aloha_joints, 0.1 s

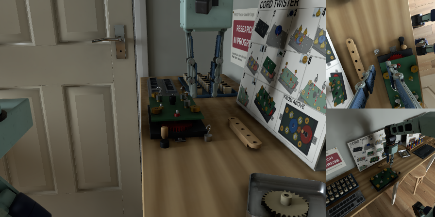R joints -13 25 -18 93 9 64 82, 533 -4 114, -1 1 -100, -100 -1 1, 30. Torso joints 283. Base. Camera 401 -610 261, 7 95 -30, 100 -8 -2
[-0.221, 0.433, -0.312, 1.626, 0.158, 1.112, 1.431, 0.22, 0.283, 0.000, 0.000, 0.000]

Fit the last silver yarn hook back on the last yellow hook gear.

[-0.178, 0.465, -0.317, 1.634, 0.173, 1.067, 1.383, 0.22, 0.283, 0.000, 0.000, 0.000]
